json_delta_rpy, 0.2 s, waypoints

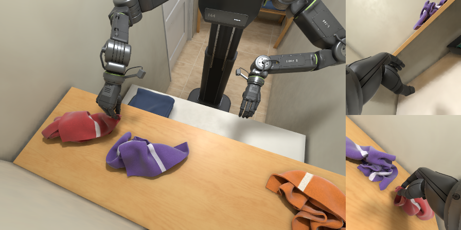R 741 -223 494, 21 0 -98, 98 0 21, 0, tips 13 35 105, 13 48 106, 5 38 53, -8 36 47, -18 35 42. L 492 192 347, 53 0 -85, -85 0 -53, 57, tips 13 -4 104, 17 -74 105, 3 -74 106, -11 -74 102, -23 -76 91. Base. Camera 912 85 1009, -40 -22 -89, -37 93 -6

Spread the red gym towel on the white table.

{"right": {"position": {"x": -0.1, "y": -1.9, "z": 11.8}, "rotation": {"roll": 0.1, "pitch": -1.7, "yaw": 0.0}, "thumb": {"thumb_x": 6.8, "thumb_y": 40.8, "thumb_z": -28.5}, "index": {"index_x": 10.9, "index_y": -42.7, "index_z": -31.0}, "middle": {"middle_x": 0.0, "middle_y": -0.3, "middle_z": 0.1}, "ring": {"ring_x": -0.1, "ring_y": 0.1, "ring_z": -0.2}, "little": {"little_x": 0.5, "little_y": -0.7, "little_z": 0.6}}, "left": {"position": {"x": 3.8, "y": 0.6, "z": -1.3}, "rotation": {"roll": -2.0, "pitch": 1.1, "yaw": -0.5}, "grip": 0.70, "thumb": {"thumb_x": 0.0, "thumb_y": 0.1, "thumb_z": 0.0}, "index": {"index_x": 0.0, "index_y": 0.3, "index_z": -0.8}, "middle": {"middle_x": 0.0, "middle_y": -0.1, "middle_z": 0.0}, "little": {"little_x": 0.0, "little_y": 0.0, "little_z": 0.2}}}
